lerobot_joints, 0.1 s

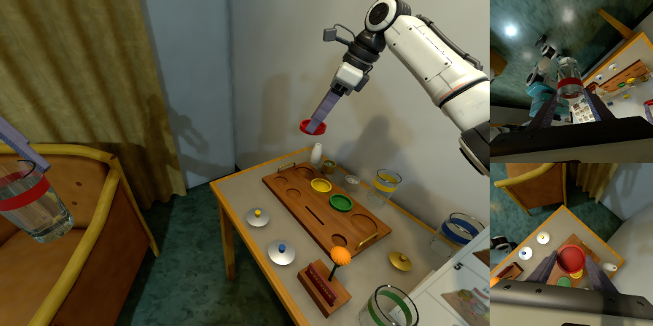R joints 89 41 -54 55 82 -102 -38, 622 -338 285, 21 28 -93, 78 -63 -1, 71. L joints 104 48 -82 67 134 -115 93, 443 248 352, -36 -52 -78, 82 -57 -1, 67. Torso joints 347. Base. Head -14 38. Camera 154 -21 549, 77 -19 -61, -24 -97 0
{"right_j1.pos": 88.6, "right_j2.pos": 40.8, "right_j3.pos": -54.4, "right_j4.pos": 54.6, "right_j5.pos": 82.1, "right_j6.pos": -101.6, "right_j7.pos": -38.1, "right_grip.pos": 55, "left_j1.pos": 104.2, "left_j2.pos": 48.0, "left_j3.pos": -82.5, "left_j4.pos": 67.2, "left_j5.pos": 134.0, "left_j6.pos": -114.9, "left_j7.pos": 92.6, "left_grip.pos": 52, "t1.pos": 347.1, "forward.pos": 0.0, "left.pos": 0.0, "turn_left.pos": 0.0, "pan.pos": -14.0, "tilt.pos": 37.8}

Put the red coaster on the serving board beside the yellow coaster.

{"right_j1.pos": 86.6, "right_j2.pos": 37.7, "right_j3.pos": -55.3, "right_j4.pos": 48.7, "right_j5.pos": 77.6, "right_j6.pos": -94.6, "right_j7.pos": -34.6, "right_grip.pos": 47, "left_j1.pos": 104.3, "left_j2.pos": 48.0, "left_j3.pos": -82.4, "left_j4.pos": 67.1, "left_j5.pos": 134.1, "left_j6.pos": -115.0, "left_j7.pos": 92.7, "left_grip.pos": 44, "t1.pos": 347.2, "forward.pos": 0.0, "left.pos": 0.0, "turn_left.pos": 0.0, "pan.pos": -14.0, "tilt.pos": 37.8}
